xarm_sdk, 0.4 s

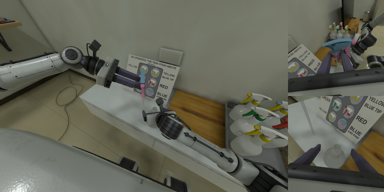R 465 71 507, 63 34 -70, 47 -88 0, 114. L 440 135 726, 26 -87 -43, -96 -29 0, 32. Base. Camera 145 25 999, 63 21 -74, 32 -95 0
right.set_servo_cartesian([464.7, 70.6, 507.1, -179.7, -45.3, 27.8])
right.set_gripper_position(760)
left.set_servo_cartesian([440.3, 135.0, 725.5, -180.0, -64.8, -73.3])
left.set_gripper_position(214)
base.move(0.0, 0.0, 0.0)

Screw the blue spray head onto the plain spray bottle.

right.set_servo_cartesian([465.0, 70.7, 489.5, -180.0, -48.2, 27.5])
left.set_servo_cartesian([447.0, 117.0, 724.9, -180.6, -64.8, -72.7])
left.set_gripper_position(3)
